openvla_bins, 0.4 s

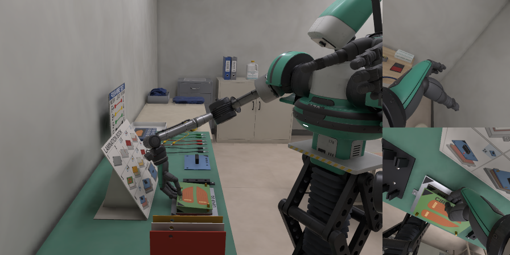R -29 240 1231, 88 48 -3, -47 86 23, 0, tips 19 64 112, 21 73 126, 4 72 126, -13 73 121, -28 80 110. L 205 -87 477, -93 33 -16, -23 -18 96, 96, tips 15 12 123, 21 -106 124, 4 -106 125, -13 -107 122, -28 -104 102. Base. Camera 623, 2 -96 -26

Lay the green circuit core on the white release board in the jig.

130 131 129 129 121 152 0 127 120 133 128 135 129 128 132 129 128 131 128 128 131 128 128 128 128 128 128 128 255 128 128 128 128 128 128 128 128 128 128 128 128 128 128 128 128 128 128
